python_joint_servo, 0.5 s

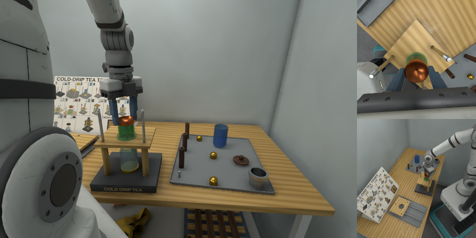R joints -41 8 129 0 44 -51, 342 242 212, 0 0 -100, 100 2 0, 53. Torso joints 496. Base. Camera 67 -223 414, 69 62 -37, 67 -74 2
arm.servo_j([-0.708, 0.131, 2.251, 0.000, 0.761, -0.883])
arm.gripper.move(0.053)
torso.move(0.496)
base.move(0.000, 0.000, 0.000)

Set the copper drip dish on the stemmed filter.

arm.servo_j([-0.707, 0.134, 2.254, 0.001, 0.754, -0.884])
arm.gripper.move(0.066)
